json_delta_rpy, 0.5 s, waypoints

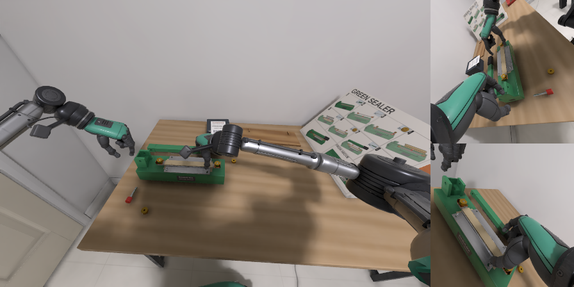R 518 -41 100, 14 9 -99, 96 24 16, 44, tips 16 7 125, 15 89 125, 7 43 74, -10 40 66, -21 39 60. L 548 226 130, 1 1 -100, -7 100 1, 16, tips 15 -25 124, 15 -68 126, 6 -44 75, -10 -40 66, -21 -39 60. Base. Head -10 33. Camera 149 -16 490, 74 -14 -66, -17 -98 2

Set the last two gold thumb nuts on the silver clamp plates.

{"right": {"position": {"x": 22.9, "y": -71.6, "z": -4.9}, "rotation": {"roll": -3.5, "pitch": 3.5, "yaw": 31.1}, "grip": 0.18, "thumb": {"thumb_x": -0.1, "thumb_y": 18.8, "thumb_z": 0.0}, "index": {"index_x": 0.0, "index_y": -17.2, "index_z": 0.1}, "middle": {"middle_x": 0.0, "middle_y": 0.0, "middle_z": 0.1}, "ring": {"ring_x": -0.1, "ring_y": 0.1, "ring_z": 0.0}, "little": {"little_x": 0.3, "little_y": -0.1, "little_z": 0.1}}, "left": {"position": {"x": -89.1, "y": -35.8, "z": -39.7}, "rotation": {"roll": -0.7, "pitch": 0.7, "yaw": -10.0}, "thumb": {"thumb_x": 0.1, "thumb_y": -0.6, "thumb_z": 0.1}, "index": {"index_x": -0.3, "index_y": 0.4, "index_z": 0.0}, "middle": {"middle_x": 0.0, "middle_y": 0.0, "middle_z": -0.1}, "ring": {"ring_x": 0.0, "ring_y": 0.0, "ring_z": 0.6}, "little": {"little_x": 0.7, "little_y": 0.0, "little_z": 0.1}}, "base": {"forward": 0.0, "left": 0.1, "turn_left": 0.0}}
